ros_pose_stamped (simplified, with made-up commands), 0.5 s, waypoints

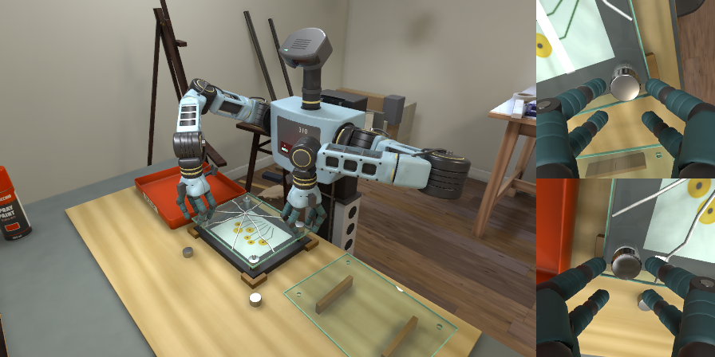R 510 -18 85, 0 0 -100, -22 98 0, 36, tips 19 -26 131, 19 26 131, -19 25 131, -19 -25 131. L 331 231 83, 0 0 -100, -95 31 0, 36, tips 19 26 131, 19 -26 131, -19 -26 131, -19 25 131. Base. Camera 871 707 613, -58 -67 -47, -74 67 -2
right_pose: {position: {x: 0.5097, y: -0.0185, z: 0.0847}, orientation: {x: -0.109, y: 0.994, z: 0.000, w: 0.002}}
right_gripper: {position: 0.0356}
right_thumb: {thumb_x: 0.0187, thumb_y: -0.0258, thumb_z: 0.1312}
right_index: {index_x: 0.0186, index_y: 0.0260, index_z: 0.1313}
right_middle: {middle_x: -0.0186, middle_y: 0.0250, middle_z: 0.1305}
right_ring: {ring_x: -0.0186, ring_y: -0.0254, ring_z: 0.1311}
left_pose: {position: {x: 0.3307, y: 0.2306, z: 0.0833}, orientation: {x: 0.587, y: -0.809, z: -0.001, w: 0.000}}
left_gripper: {position: 0.0359}
left_thumb: {thumb_x: 0.0190, thumb_y: 0.0258, thumb_z: 0.1308}
left_index: {index_x: 0.0186, index_y: -0.0263, index_z: 0.1313}
left_middle: {middle_x: -0.0186, middle_y: -0.0260, middle_z: 0.1308}
left_ring: {ring_x: -0.0186, ring_y: 0.0251, ring_z: 0.1305}
base: {forward: 0.0000, left: 0.0000, turn_left: 0.000}

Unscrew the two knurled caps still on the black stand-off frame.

right_pose: {position: {x: 0.5093, y: -0.0291, z: 0.0848}, orientation: {x: 0.182, y: 0.983, z: -0.002, w: 0.000}}
right_gripper: {position: 0.0357}
right_thumb: {thumb_x: 0.0187, thumb_y: -0.0257, thumb_z: 0.1312}
right_index: {index_x: 0.0186, index_y: 0.0260, index_z: 0.1305}
right_middle: {middle_x: -0.0186, middle_y: 0.0253, middle_z: 0.1306}
right_ring: {ring_x: -0.0186, ring_y: -0.0253, ring_z: 0.1306}
left_pose: {position: {x: 0.3402, y: 0.2249, z: 0.0828}, orientation: {x: 0.328, y: -0.945, z: 0.000, w: -0.003}}
left_gripper: {position: 0.0355}
left_thumb: {thumb_x: 0.0190, thumb_y: 0.0256, thumb_z: 0.1308}
left_index: {index_x: 0.0186, index_y: -0.0260, index_z: 0.1313}
left_middle: {middle_x: -0.0186, middle_y: -0.0251, middle_z: 0.1307}
left_ring: {ring_x: -0.0186, ring_y: 0.0254, ring_z: 0.1306}
